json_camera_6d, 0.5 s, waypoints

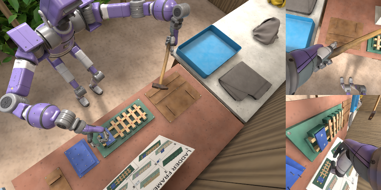R -204 254 819, 31 94 17, 83 -35 44, 5, tips 18 33 107, 18 61 108, 6 43 74, -10 40 66. L 111 -288 980, -76 36 53, -64 -51 -57, 0, tips 64 -97 78, 22 -39 64, 5 -41 52, -12 -40 46. Base. Camera 1770, 8 -42 -90
{"right": {"position": [-0.204, 0.254, 0.819], "rotation": [-0.469, -0.009, 0.883, 0.829, -0.351, 0.436], "gripper": 0.005, "thumb": [0.018, 0.033, 0.107], "index": [0.018, 0.061, 0.108], "middle": [0.006, 0.043, 0.074], "ring": [-0.010, 0.040, 0.066]}, "left": {"position": [0.111, -0.288, 0.980], "rotation": [-0.065, 0.780, -0.622, -0.641, -0.511, -0.573], "gripper": 0.000, "thumb": [0.064, -0.097, 0.078], "index": [0.022, -0.039, 0.064], "middle": [0.005, -0.041, 0.052], "ring": [-0.012, -0.040, 0.046]}, "base": [0.000, 0.000, 0.000]}

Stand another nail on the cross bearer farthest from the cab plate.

{"right": {"position": [-0.350, 0.252, 0.851], "rotation": [-0.146, 0.021, 0.989, 0.985, -0.095, 0.147], "gripper": 0.004, "thumb": [0.018, 0.033, 0.107], "index": [0.018, 0.061, 0.108], "middle": [0.006, 0.044, 0.074], "ring": [-0.010, 0.040, 0.066]}, "left": {"position": [0.111, -0.289, 0.979], "rotation": [-0.064, 0.769, -0.636, -0.642, -0.520, -0.563], "gripper": 0.000, "thumb": [0.064, -0.096, 0.080], "index": [0.022, -0.039, 0.058], "middle": [0.005, -0.045, 0.052], "ring": [-0.012, -0.042, 0.046]}, "base": [0.000, 0.000, 0.000]}
